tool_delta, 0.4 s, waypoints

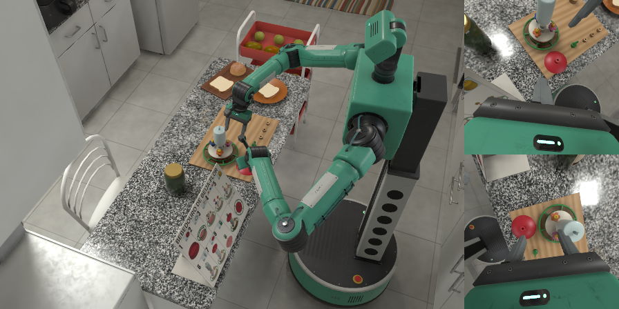R -11 1436 1397, -18 97 -16, -89 -9 46, 67. L 33 1446 1220, -21 83 52, 92 -1 39, 0. Base. Camera 1647, -1 75 66, 100 1 0

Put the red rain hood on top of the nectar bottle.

R492441548490516552500 L500500500500501500501 B500499500
